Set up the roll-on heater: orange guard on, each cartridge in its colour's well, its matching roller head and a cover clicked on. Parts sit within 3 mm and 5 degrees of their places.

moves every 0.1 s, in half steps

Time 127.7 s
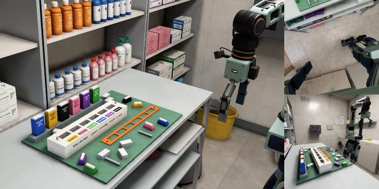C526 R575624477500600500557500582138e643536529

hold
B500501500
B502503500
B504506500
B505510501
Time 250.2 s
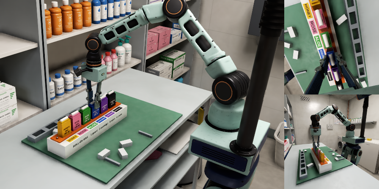C526 R455676577499600501416499554024e533567571

R502522501e499512511
R502512501499500496517e500508508
R502510501
hold
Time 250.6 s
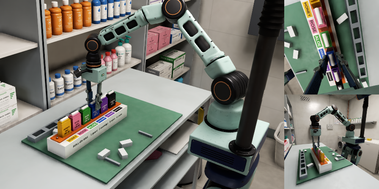C526 R455678578501600500416501554035e533568572

hold
hold
hold
R500474500
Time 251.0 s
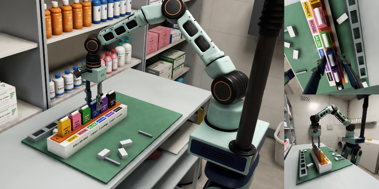C526 R455677578501600500416501554041e533568572

R502450499
R505440497501504502500
R513448488500508500500
R534470472500512500500
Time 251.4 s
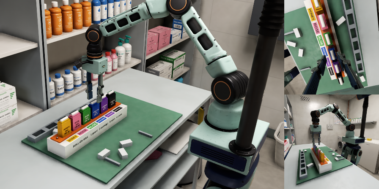C526 R456666576500600500417500556041e537562569

R554498455500518500500
R564520446498522501500
R566532445498522501500
R566540445500524500500
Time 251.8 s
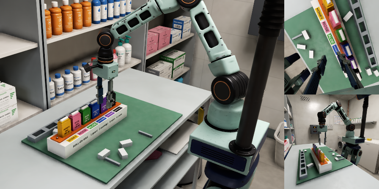C526 R470669566499600500427500568041e545553563

R564544444499524498500
R564550444498524499500
R561554449498524501500
R559558451500524500500
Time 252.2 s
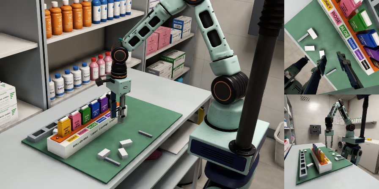C526 R484680554499600500441500581041e547549556

R550560456500522500500
R537558467498518499500
R523548479498514499500
R510528491
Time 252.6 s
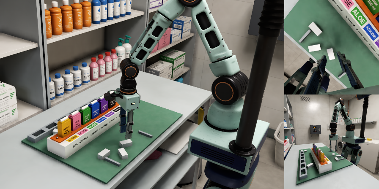C526 R492692547499600500453500588041e543550553

hold
hold
hold
hold
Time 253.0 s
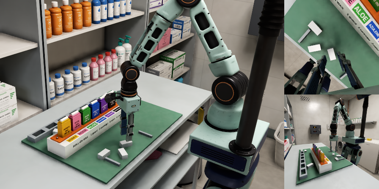C526 R493693546500600500453500588041e542550553

R500516500
R502534501
R502540499502498499500
R500534500
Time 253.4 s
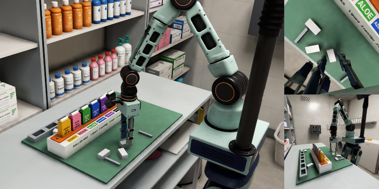C526 R493699546500600500453500588041e538553554

R500524500
R500516500
R500508500
hold
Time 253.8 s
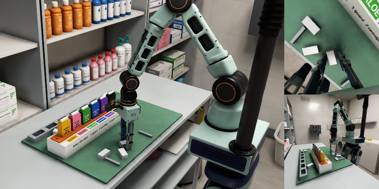C526 R493703546500600500453500588041e534556554

R500500500
R500500500500500500460
hold
hold
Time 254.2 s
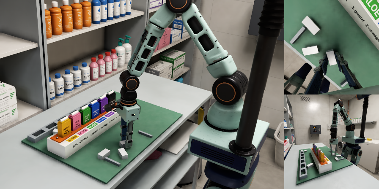C526 R493703546500600500453500588025e534556554

hold
hold
hold
hold
